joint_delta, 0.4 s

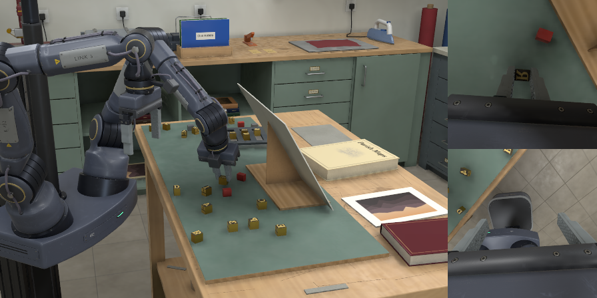R joints -16 13 11 77 -21 99 25, 416 -161 1127, 0 0 -100, 0 -100 0, 110. L joints -34 36 -21 94 -32 70 125, 466 185 910, -2 41 -91, 100 6 0, 23. Torso joints 434. Base. Camera 1107 -1228 1587, -39 85 -36, 91 41 0

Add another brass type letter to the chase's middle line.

L516503518505489493511477 B500500500
